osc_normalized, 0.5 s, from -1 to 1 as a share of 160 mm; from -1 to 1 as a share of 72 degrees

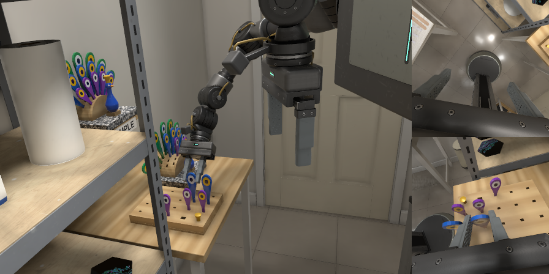R 488 -372 117, 33 62 -71, 88 -47 0, 32. L 361 139 440, 0 0 -100, 0 -100 0, 110. Base. Camera 540 623 663, -10 -92 -38, -99 14 -8

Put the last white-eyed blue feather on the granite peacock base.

[0.066, -0.066, 0.426, -0.134, -0.044, -0.208, 1.00, 0.000, 0.000, 0.000, 0.000, 0.000, 0.000, -1.00, 0.000, 0.000, 0.000]
